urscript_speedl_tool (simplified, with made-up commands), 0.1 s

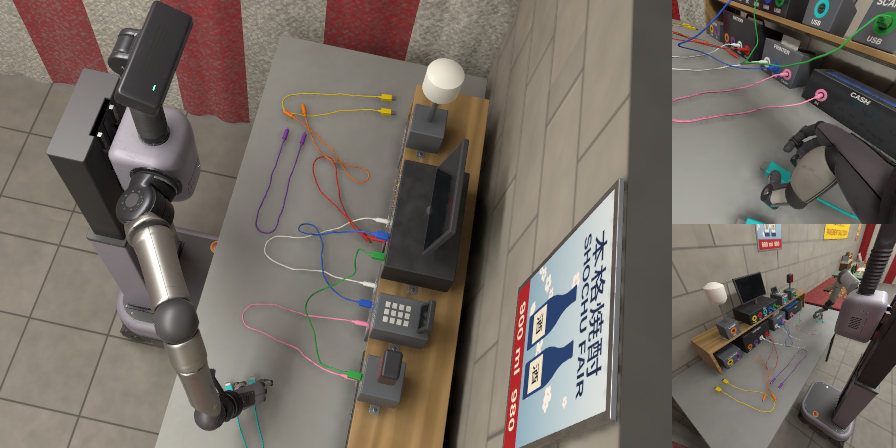R -84 1788 382, -5 88 48, 99 -1 12, 18, tips 14 18 91, 14 61 91, 5 36 62, -9 34 55. Base. Camera 1816, 6 91 42, 100 -7 0

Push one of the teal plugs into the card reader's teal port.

speedl(in_tool([0.000, 0.000, 0.073, 0.04, 0.03, -0.02]), a=5)
rq_move(199)
set_thumb([0.000, 0.000, 0.000])
set_index([0.000, 0.000, 0.000])
set_middle([0.000, 0.000, 0.000])
set_ring([0.000, 0.000, 0.000])
set_base([0.000, 0.000, 0.00])
